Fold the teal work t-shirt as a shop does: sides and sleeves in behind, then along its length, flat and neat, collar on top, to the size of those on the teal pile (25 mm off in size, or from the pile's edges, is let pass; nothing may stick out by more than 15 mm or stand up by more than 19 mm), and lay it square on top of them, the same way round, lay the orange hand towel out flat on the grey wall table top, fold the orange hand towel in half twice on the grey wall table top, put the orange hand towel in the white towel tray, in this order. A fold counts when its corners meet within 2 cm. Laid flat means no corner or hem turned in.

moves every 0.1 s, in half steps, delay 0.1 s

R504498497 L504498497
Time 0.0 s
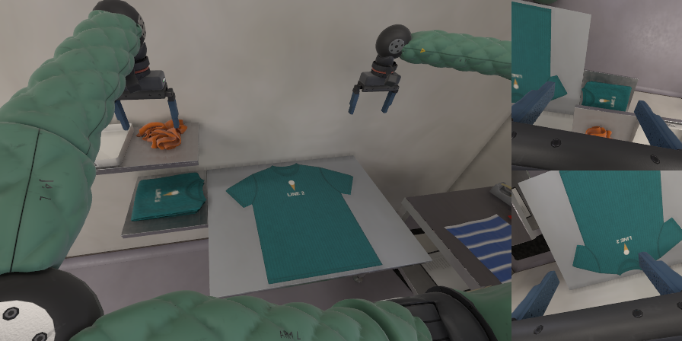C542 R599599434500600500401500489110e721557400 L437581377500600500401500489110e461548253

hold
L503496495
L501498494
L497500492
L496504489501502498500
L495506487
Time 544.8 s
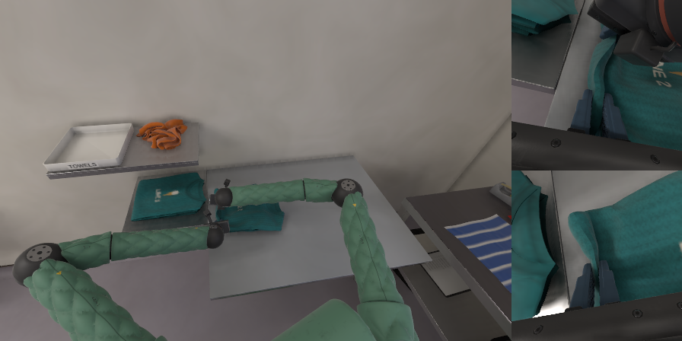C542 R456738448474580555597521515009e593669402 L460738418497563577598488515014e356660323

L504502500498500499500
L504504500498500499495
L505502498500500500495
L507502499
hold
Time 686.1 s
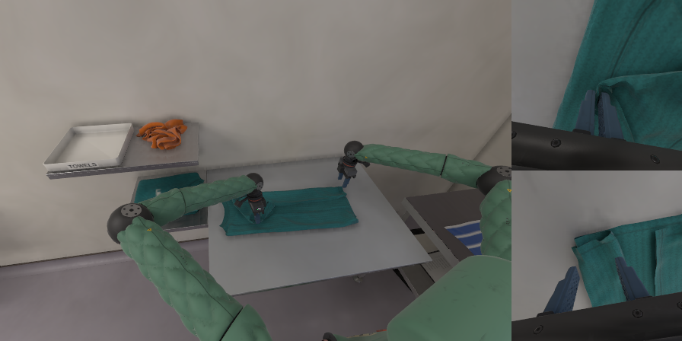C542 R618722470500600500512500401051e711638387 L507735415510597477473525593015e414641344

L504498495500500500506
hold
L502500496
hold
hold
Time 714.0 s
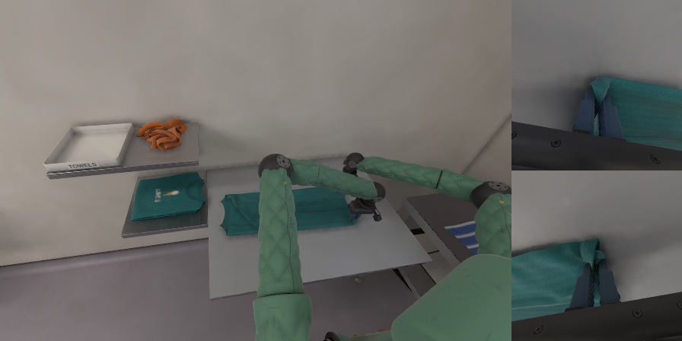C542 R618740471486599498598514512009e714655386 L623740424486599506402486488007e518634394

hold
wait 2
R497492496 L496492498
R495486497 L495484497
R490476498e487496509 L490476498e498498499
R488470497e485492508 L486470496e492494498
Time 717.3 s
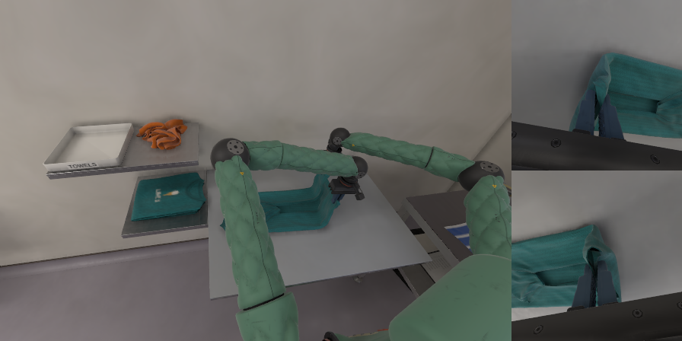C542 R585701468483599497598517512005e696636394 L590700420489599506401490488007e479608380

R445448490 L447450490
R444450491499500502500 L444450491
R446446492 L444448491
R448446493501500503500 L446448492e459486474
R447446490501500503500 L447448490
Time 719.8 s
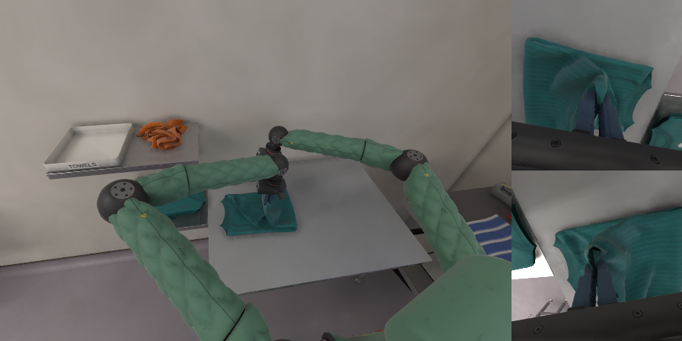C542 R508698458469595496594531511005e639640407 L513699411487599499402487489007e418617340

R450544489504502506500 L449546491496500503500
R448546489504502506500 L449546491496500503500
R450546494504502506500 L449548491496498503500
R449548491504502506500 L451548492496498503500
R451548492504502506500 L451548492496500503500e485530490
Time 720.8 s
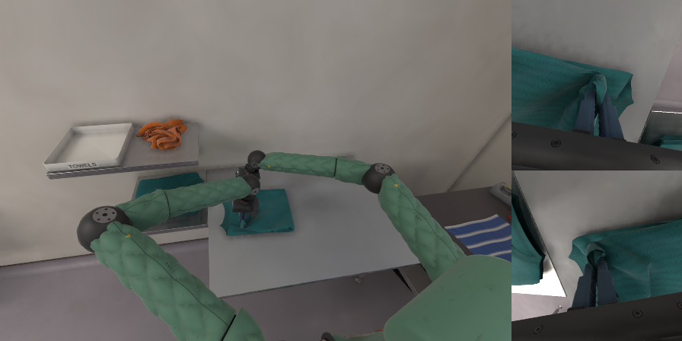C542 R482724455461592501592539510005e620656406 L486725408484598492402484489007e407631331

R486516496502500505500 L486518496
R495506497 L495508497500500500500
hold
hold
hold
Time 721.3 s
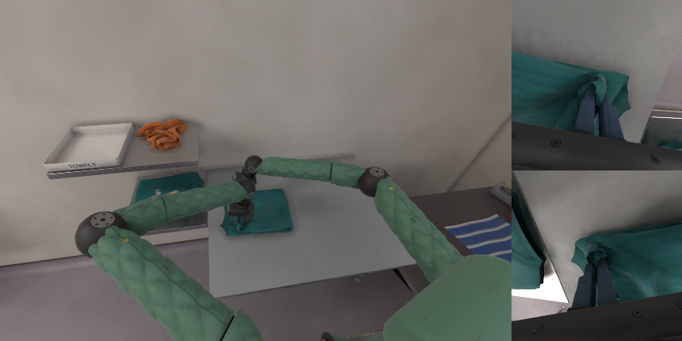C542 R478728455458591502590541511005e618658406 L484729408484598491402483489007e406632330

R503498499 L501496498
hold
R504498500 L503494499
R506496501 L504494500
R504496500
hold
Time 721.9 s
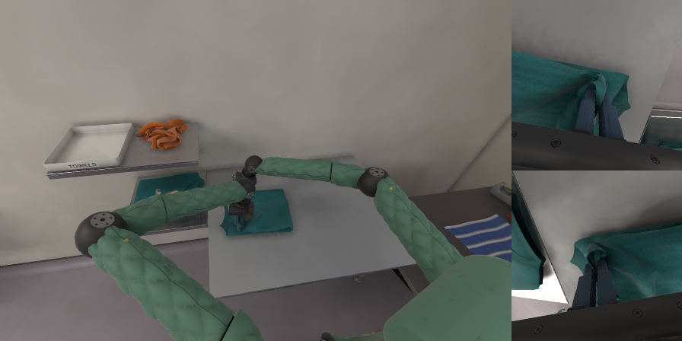C542 R479728455458591502590541511005e619658406 L484729408484598491402483488007e406632330

hold
R499498497 L499500497
R496502498500500500500 L497502496
R495506497501500498500 L495504496
R493508497 L495508497
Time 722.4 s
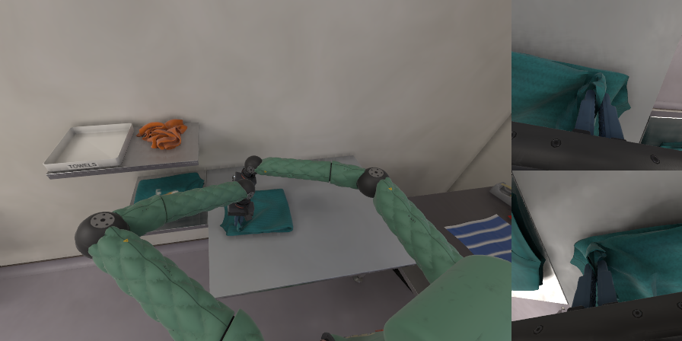C542 R478729455459591502591540511005e617658406 L483730408484598491402483489007e406633329

R488512497501500498500 L492510498
R486514498501500498500 L490512498
R486512498501500498500 L491512496
R490508498501500498500 L493510497
R493506497 L495504496
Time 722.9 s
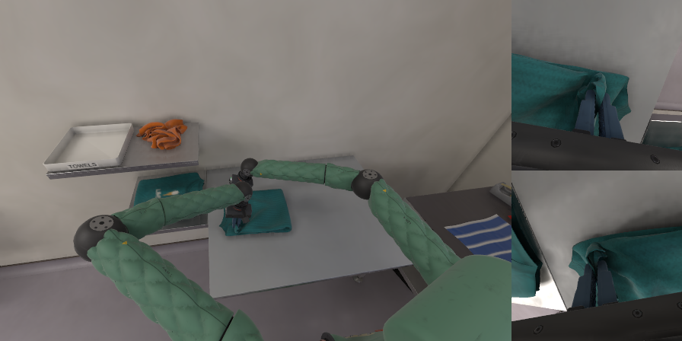C542 R474733455461592502592538511005e612660405 L480734408484598491402483488007e405635329

R496504498 L497502496
R498500499
hold
R501496498500500500500
hold
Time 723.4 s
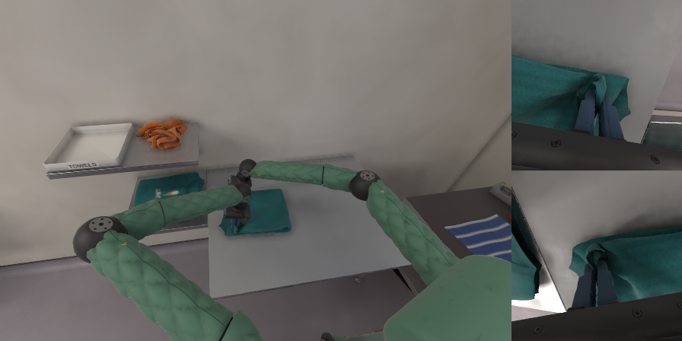C542 R473734455462592502592538511005e610661404 L480734408484598491402483488007e404635328

hold
R502496496500500500507 L501498498500500500497
R502496496501500498510
R501496498501500498504
R501496498500500500505 L501496498500500500509
R501496498500500500500
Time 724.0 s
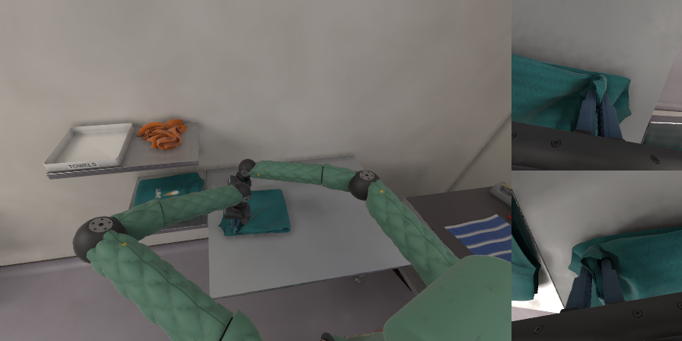C542 R473734455463593502592537511009e609661404 L480734408485598491402484488005e404635328

R501496498501500498513 L501496498500500500512e506498510
hold
R502496496501500498518 L501498498500500500504
hold
R501496498501500498513 L499498497500500500503
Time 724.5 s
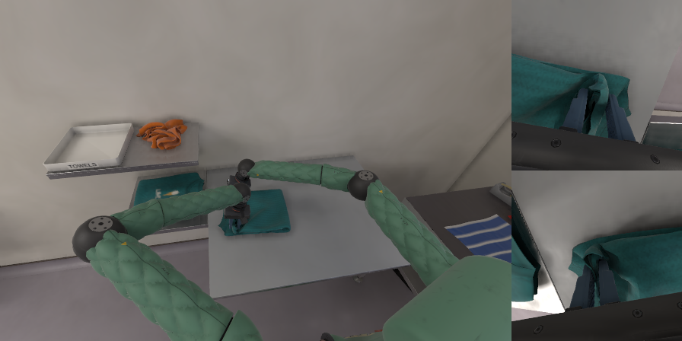C542 R473734455464593502593536511025e608660404 L479735408485598491402484488025e405635328

hold
hold
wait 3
L504496497
R502494496
hold
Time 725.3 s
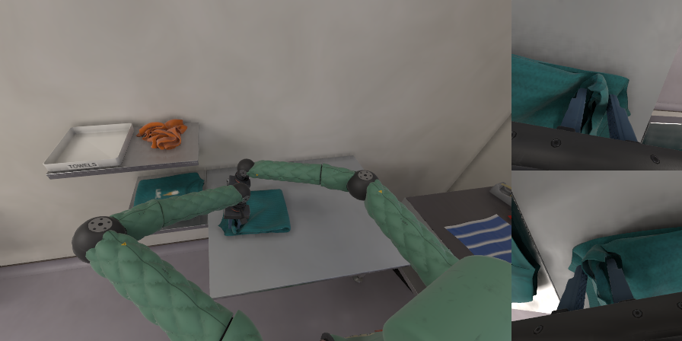C542 R473734455465593503593535511029e608660404 L479735407485598491402484488028e404635328

hold
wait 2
R495496497501500498500 L495498497
R486496496 L486498496
R477496493501500498500 L477496493501500498500
R470496493500502496500 L469496494502500496500
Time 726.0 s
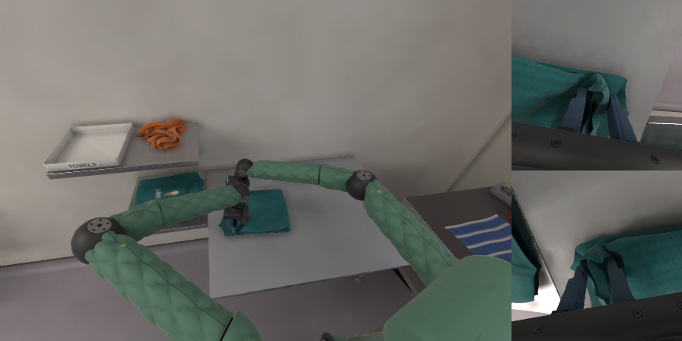C542 R471734455465594503593534511029e604660403 L477735407485598491402484489028e403635325

R460494492 L460496492501500494500
R455490492503500495508 L455494492502500492508
R466480493505500489500 L461482493502500486500
R478464494508500484518 L474468494502500481518e478508457
R495452497510502483500 L488454492502500477500
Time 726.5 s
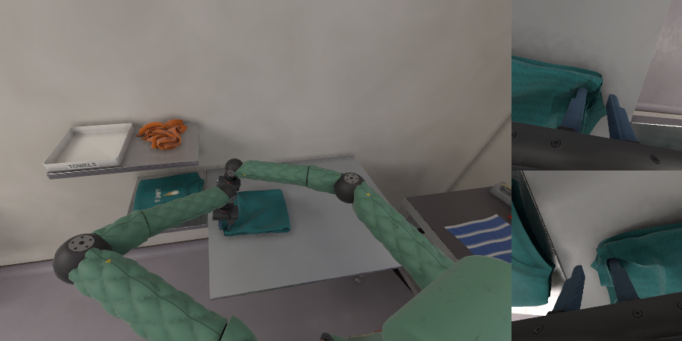C542 R461732453472596505596527511046e590657398 L467733406494600493401494489038e396639312

R507448499511502481509 L503450495502500477509
R515450501512502479500 L510454494502500477500
R515460501511502481505 L513460495503500479504
R515470501510502485500 L511470496502500481500
R511476501507500490500 L510478498502500487500
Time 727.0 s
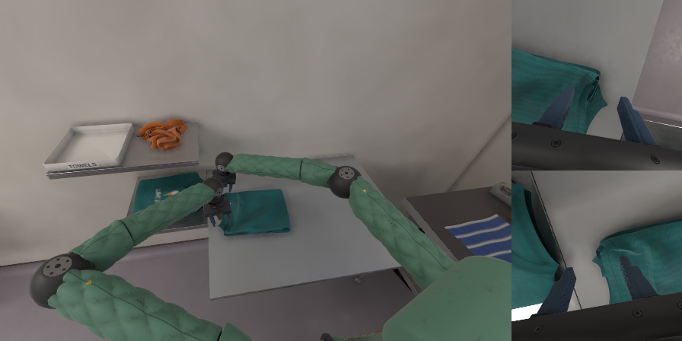C542 R462721454489598514599510511061e584646395 L467722405514599495402514489060e392640303

R509486500503500493500 L508486497501498494500
hold
hold
hold
R505496498 L504498497
R508496497 L507498499 B500502500
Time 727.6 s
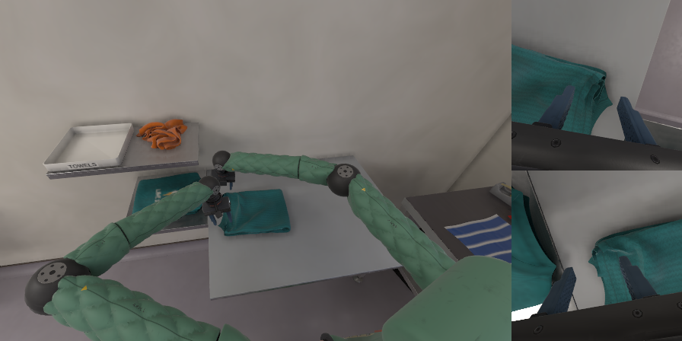C542 R463719454493598516599505512061e583644395 L468720404519598495402518488060e392641302

R512496499 L512496499 B500504500
R514496498 L515496501 B500506499
R520498500 L520498500 B500508500
R524496500 L524496500e511490527 B500511500
R527496499 L526496501e511490527 B500512500
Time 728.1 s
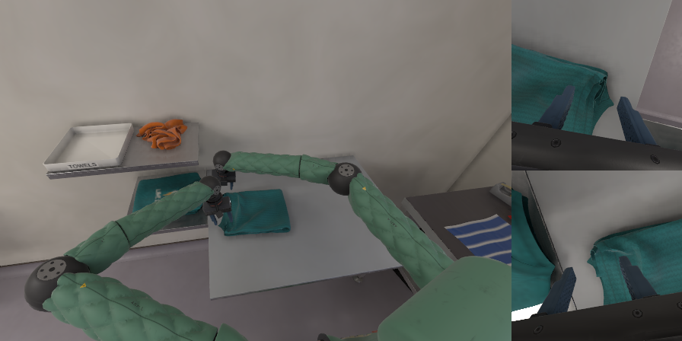C542 R464719454493598516599505512061e584643396 L469720405518598495402518488060e389640304

R530496501 L529496500 B500514500
R533498500 L531496499 B500515500
R535496501 L535496501 B500515500
R535496501e511504505 L534496503 B500516500
R537496502 L537496502 B500517500
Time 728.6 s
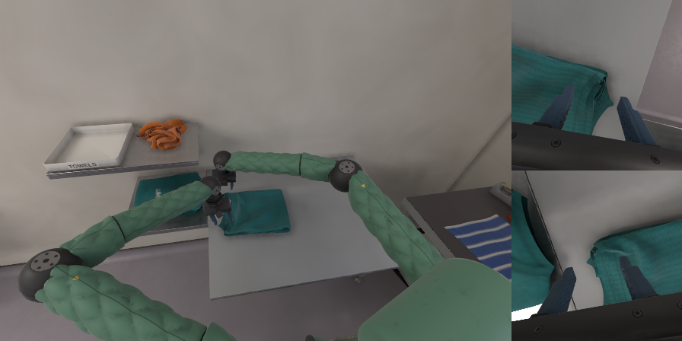C542 R464719454493598516599505512061e585641398 L469720405518598495402518488060e384638309

R534496503 L535496501 B500516500
R533496500 L535498501 B500516500
R535496501 L532496502 B500515500
R532496502 L530496501 B500514500
R529496500 L529496500 B500513500
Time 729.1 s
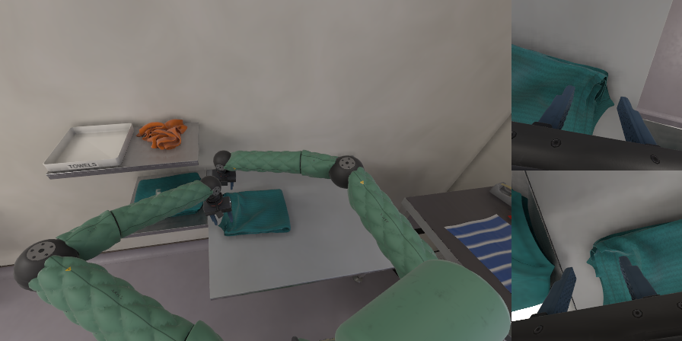C542 R464719454493598517599505512061e585639400 L469720405519598495402518488060e378637314

R524496500 L524496500e514494527 B500512500
R521498499 L520496500 B500510500
R516496499 L518496500 B500507500
R513494500 L514498498 B500505500
R510496498
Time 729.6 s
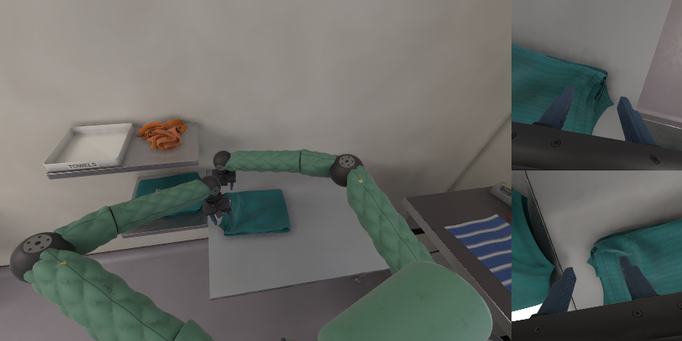C542 R464719454493598516599505512061e585638400 L469720405519598495402518488060e376635317

hold
L503496499
hold
hold
hold
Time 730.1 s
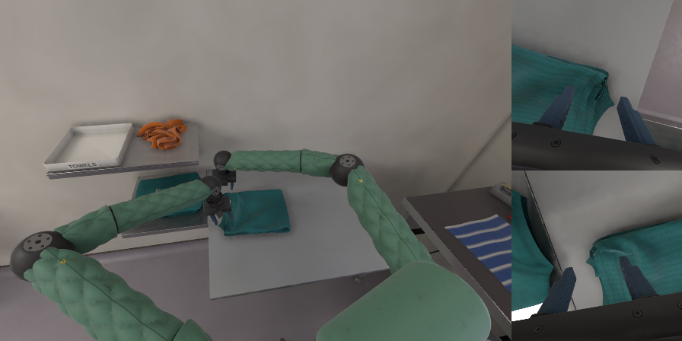C542 R464719454493598516599505512061e585638400 L469720405519598495402518488060e376635317

R503502499504500497500 L504502497502500501500
R503508499504500495500 L504508497504500502503
R502516501506500492500 L504514497506500501500
R503524504510500489504 L504520497506498501504
R503532504513498486500 L504526495508498502500
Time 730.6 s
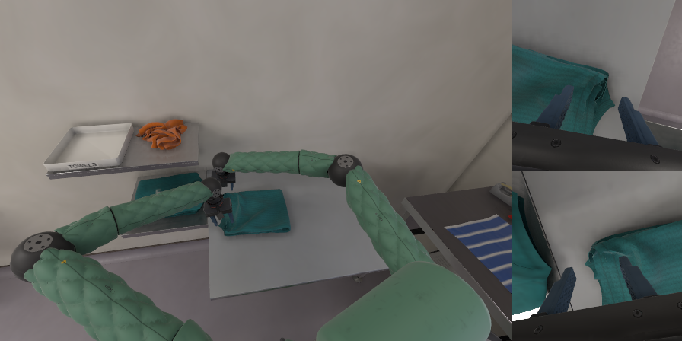C542 R464722455497598520599500512061e581638399 L469723405518598498402518489064e375637316

R502536505515498483505 L504530495511498501500
R502532505512500484500 L504528495511498501500
R501526503511500485500 L504524495508498502500
R504518502510500489500 L505516498506498501500
R504512500508500493500 L505510498504500500503e503506508
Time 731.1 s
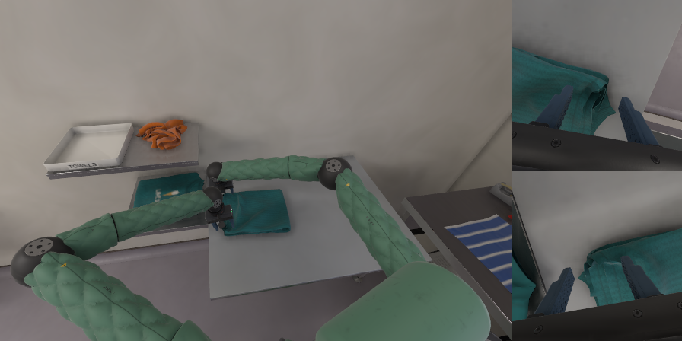C542 R464731456511595530598485512066e572640397 L470731404517598506402518488064e374640316

R504504500 L504504497e505500509
L504500497502500501500e505500509
Le505502509
L501496498
hold
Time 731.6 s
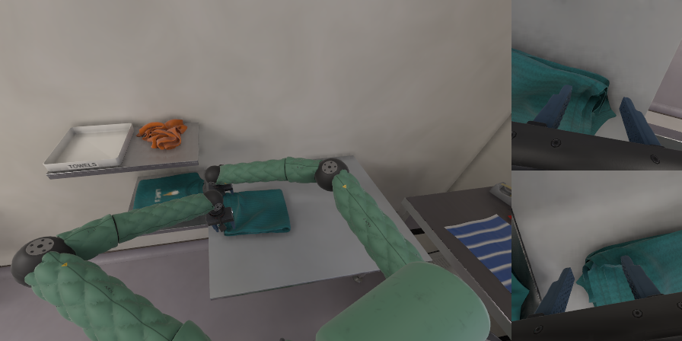C542 R464732456513594533598483511066e571640397 L470732404517598508402518488067e374639316

hold
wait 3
R501498498
hold
hold
L501496498
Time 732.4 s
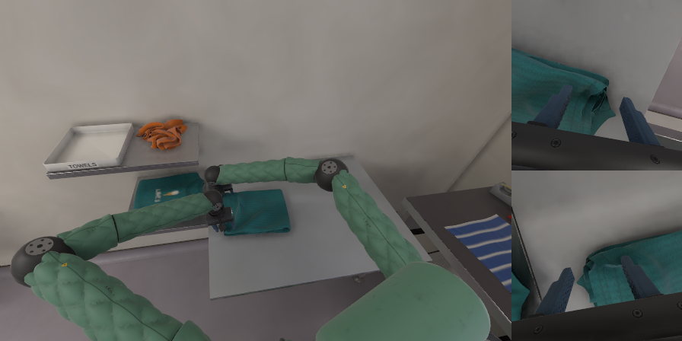C542 R464733457513594533598483511066e571640396 L470732404517598508402518488067e374639315

hold
L501498498
R502500496 L502502496
R503504499 L504508497
R503510499 L503514499
R503514499 L503518499
R502516496 L501518498
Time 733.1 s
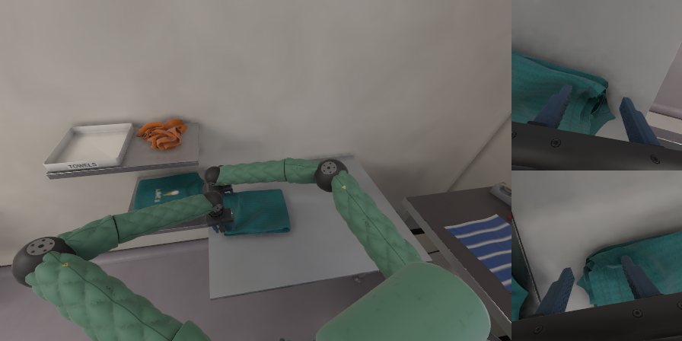C542 R464735457513594533598483511066e571642397 L470735404517598508402518488067e375641316

R504514497 L501518498
R504512497 L503516499
R503508499 L503510499
hold
L501498498
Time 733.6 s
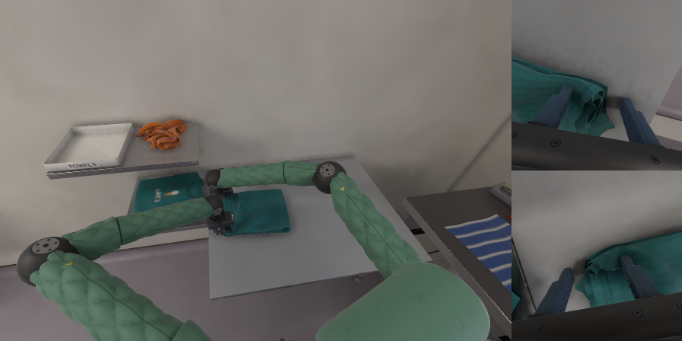C542 R464739457513594533598483511066e570644397 L470739404517598508402518488067e375642317

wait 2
R502498496 L504500497
R504500497500500500495 L504500497500500500493
R505500498499500497500 L505500498
R507498499499500497495 L507500499499500497489
R507496499502500496500 L509500500500500496500
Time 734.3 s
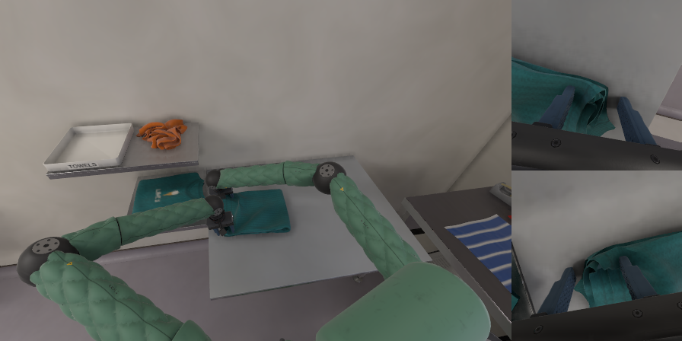C542 R464739457514594532598482511056e570644397 L470740404517598508402518488055e375642317

R509496500502500496495 L509498500501500494494
R508496497500500496500 L512500499
R509496500500500496494 L509498500502500496495
R507496499502500496500 L509498500503500495500
R507496499502500496495 L509498500501500494494
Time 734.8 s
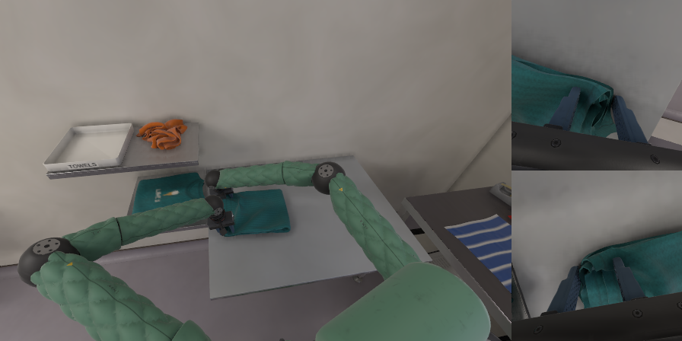C542 R466739457517593533597478511045e569644396 L472740404521597508403522488045e375643317

R508496497501500494500 L510498498501500494500
R510496498501500494495 L509498500502500492495
R509496500502500492500 L509498500502500492500
R511496501502500492495 L509498500502500492494
R509496500500500491500 L509498500502500490500
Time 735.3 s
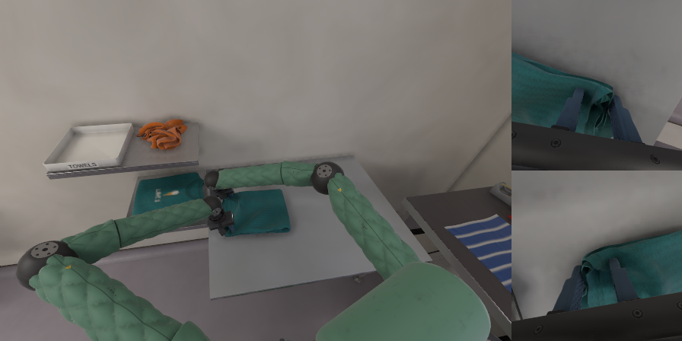C542 R467739457523591534595472511030e567643395 L473740404527596509405528488030e374645316

R509496500500500491500 L507498499502500490500
L505498498
R504496497501500498500
hold
hold
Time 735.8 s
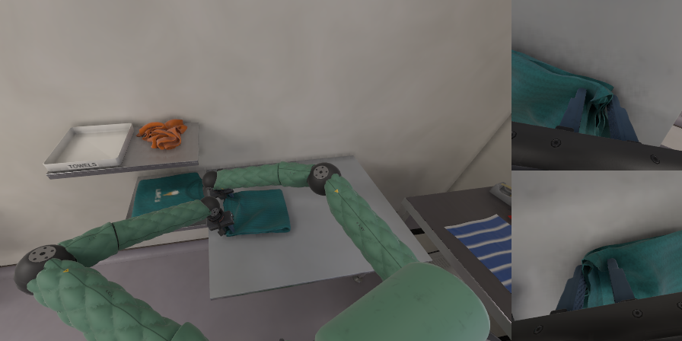C542 R469739457527590534594468511031e565643395 L474739405532594510406532489030e373646314

R504498497501500498496 L505500498501500498496
R504498497502500496500 L507500499501500494500
R505496498502500492496 L508498497501500489490
R507496499501500489500 L508498497502500487500
R507496499502500487495e466534488 L509498500503500488497
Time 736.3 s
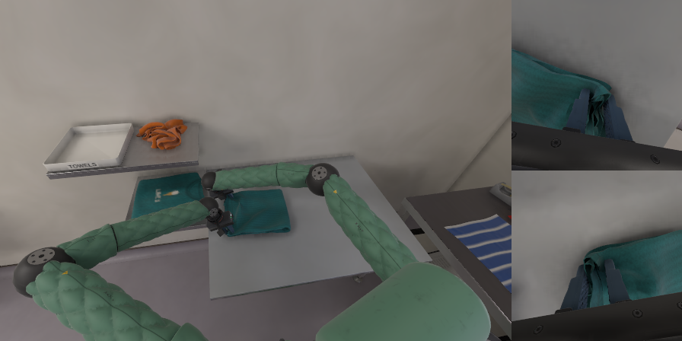C542 R469739457532588534592463511023e563643394 L475739405537592510408538489021e372648312

R507496499502500486500e464540487 L509498500502500486500
R507498499503500484496e460546486 L509498500501500483495
R507498499 L507496499502500487500
R507494499500500496495 L505496498503500495496
R509492500501500498500 L507496499
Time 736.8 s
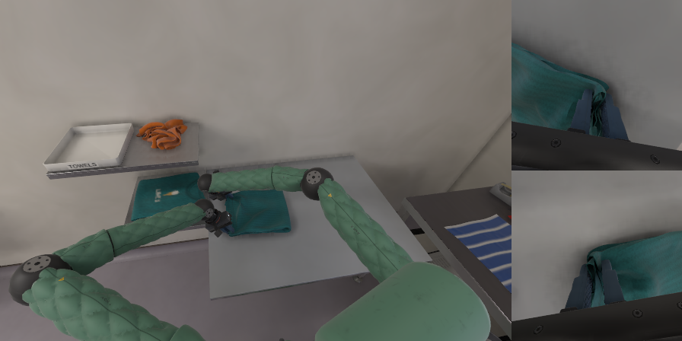C542 R470738457540584535588453511012e559647393 L476739405547588511413548490011e371651309

R509494500501500498496 L507494499500500500496
R507496499 L507494499
hold
hold
hold
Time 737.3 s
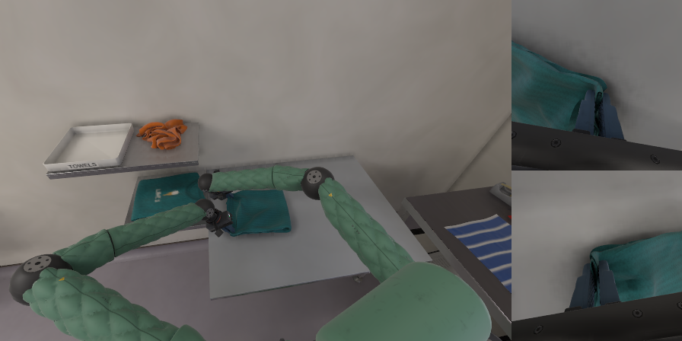C542 R471738457541584536587452511009e559647393 L477739405547588511413548490007e371650310

hold
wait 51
R505492498501500503500 L505492498
R507486499500500504500 L508486497499500502500
R512478499 L510480498
R513474500500500504500 L513474500501500503500e507488514
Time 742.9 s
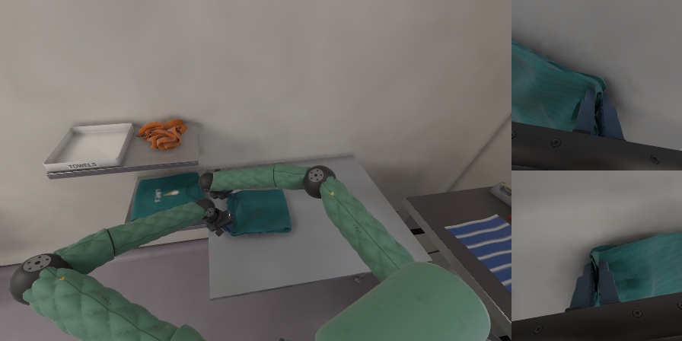C542 R472736458540585536588454510008e562645393 L478737405546588511413547489007e371650310

R513468500499500506500 L516466499500500504500
R516462499498500508500 L518460500500500504500
R518458500498500508500 L516460499500500504500
R516460499498500508500 L516458499500500504500
R516460499498500508500 L516458499498500504500
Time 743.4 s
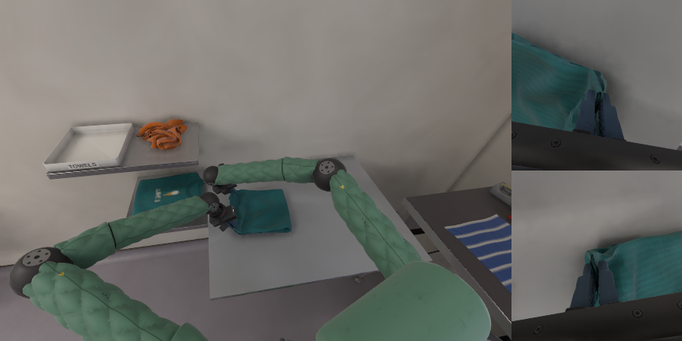C542 R476727458534587535591460511008e571638396 L481728405543590511411544490007e372645312

R516460499499500506500 L518460500498500504500
R517464501499502506500 L518464500e509484518
R513470500499500506500 L514470498501500503500
R510476498500500504500 L510478498499500502500
R507482499 L507482499499500502500
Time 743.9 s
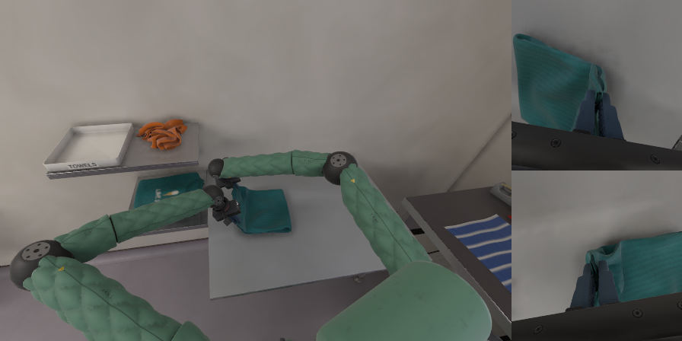C542 R479719458529589535593465511008e578632398 L485720405541591511410542489007e374641314

L504488500
R503494499
R504496497
hold
R504496497499500502500
hold
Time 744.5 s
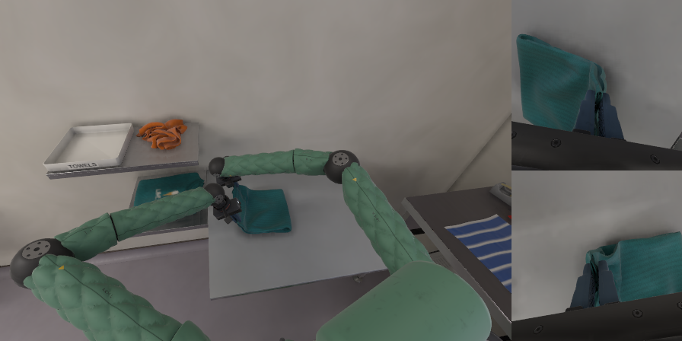C542 R479718458529589534593465511008e578632398 L485719406540591510410541489007e374640315

hold
hold
hold
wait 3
R507486499 L507486499499500502500
R513476500501500503500 L513476500500500504500
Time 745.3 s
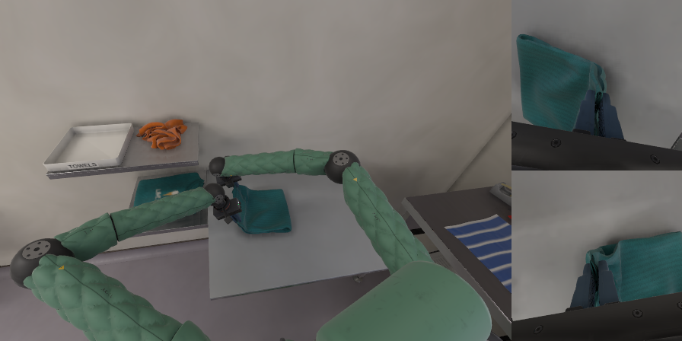C542 R479718458529590534593466511008e579631398 L485718406540591510410541489007e374640315

R524462500499500506500 L522462500500500504500
R530454501498500508500 L530452501499500506500
R536440504498500510500 L537440502498500508500e525466536
R542432504498500510500 L542432504499500511500e530456541
R547428503497500512500 L545428503499500511500e533454542
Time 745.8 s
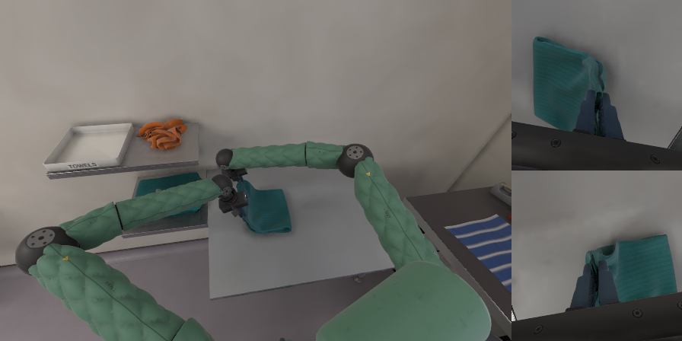C542 R487705459522592533595473511008e592624399 L493706407534593510407535489007e379631321

R547428503497500512500 L547428503499500511500e535456543
R547428504497502512500 L547428503498500510500e540456546
R547430504497502512500 L549430503497500512500
R549430503496500514500 L548430505498500513500
R551430504496500514500 L549430503498500514500
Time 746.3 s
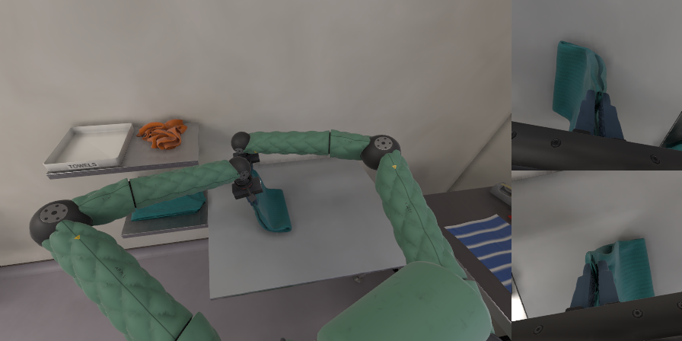C542 R499687461512595530598484512008e610616399 L505688408524597509404525488007e389618332

R549432503497500512500 L549430503498500514500e554448545
R549428503497500512500 L549430503498500514500e556448544
R554434503496500514500 L553434505499500515500e563446545
R557444505495502515500 L557444505499500515500e570450549
R567464507495502515500 L567462507499500517500e579456557
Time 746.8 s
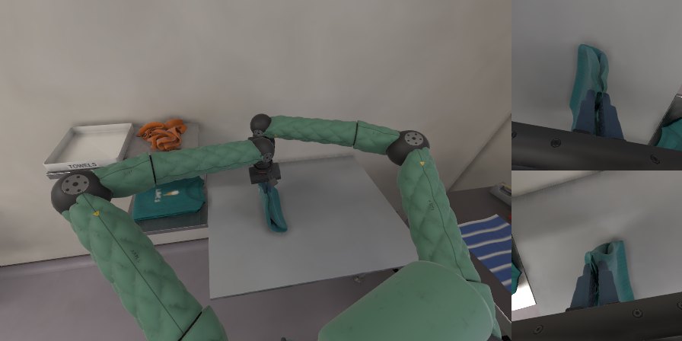C542 R512671462501596527599496512008e629611397 L518672409511599507402512488007e404602341

R574482506495500515500 L576482507499500517500e587466563
R580500509496500514500 L581500507498500514500e591476565
R580510509496500514500 L579510506498500514500e589484564
R579516506496500514500 L578514508498500513500e592488563
R575522505496500514500 L576520507499500511500e591496561
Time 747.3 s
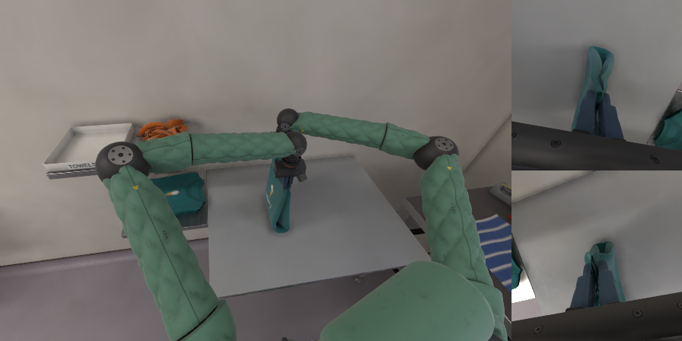C542 R532672465488597523599509511008e652616394 L538672412498600505401498487007e427593356

R571532505497500512500 L573530506500500509500e588506557
R566540505497500512500 L568542506500500509500e584514555
R562548505497500512500 L561548507498500508500e579520553
R559552506498500510500 L557552505499500506500
R557556505498500510500 L557554505499502506500
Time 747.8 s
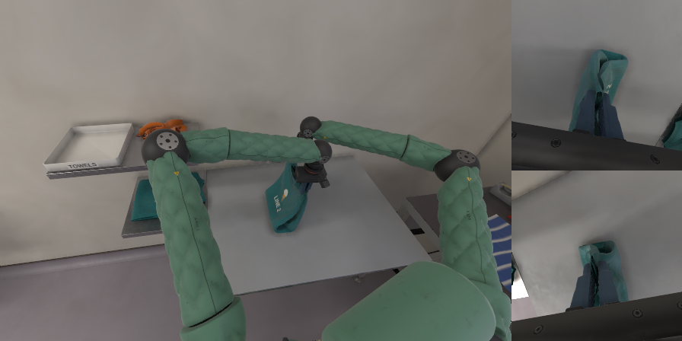C542 R550683467478595520597520511007e671627390 L556683414490599504401490487007e448594368

R554554503498500510500e548548487 L556554504499502506500
R555554501498498510500 L556552504501500507500
R556552504499500511500 L556552504501500507500e579530539
R557552505498500510500 L557552505500500504500e579536539
R557552505498500508500 L557552505500500504500e575542538
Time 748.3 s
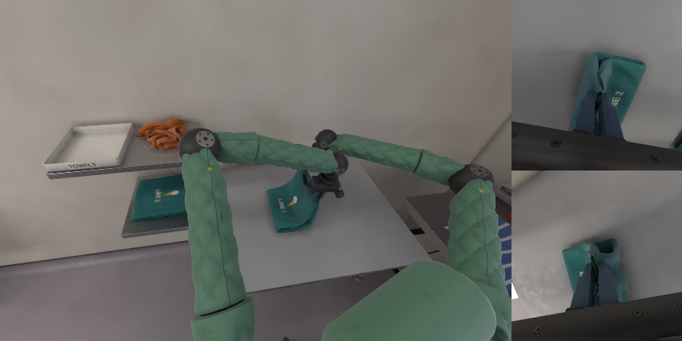C542 R566698468469593518595529511007e686638385 L572698416483599503402484488007e467600377

R556552504498500508500 L555552506500500504500e574546535
R556554502498500508500 L556554504500500504500e578548532
R556552502498500508500 L557554505500500504500e579550530
R556552504498500508500 L557552505500500504500e580548527
R557554505498500510500 L557552507500500504500
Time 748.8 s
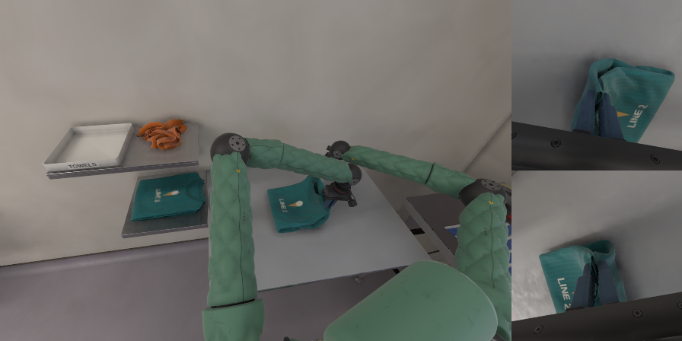C542 R581713470462591517592537510007e697648378 L587713418479598503403479488007e486609384

R557554505498498510500 L555552506500500504500
R557554505498498510500 L557554505500500504500
R556550504500500509500 L556550504500500504500e579554515
R549544503501502507500 L549544503500500504500e574550511
R539532501500500504500 L541534502e563544508
